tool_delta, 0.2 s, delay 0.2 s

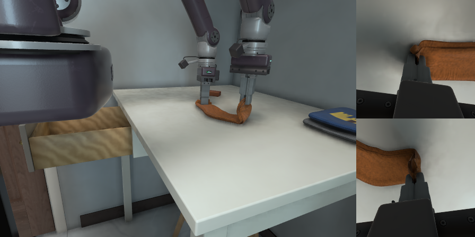R 196 128 572, 1 100 0, 85 -1 -53, 5. L 103 180 753, 0 100 -8, 8 -8 -99, 4. Base. Camera 975, 1 32 95, 100 -3 0

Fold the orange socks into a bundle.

R505450505500500510495 L499500503500500500496 B500500500
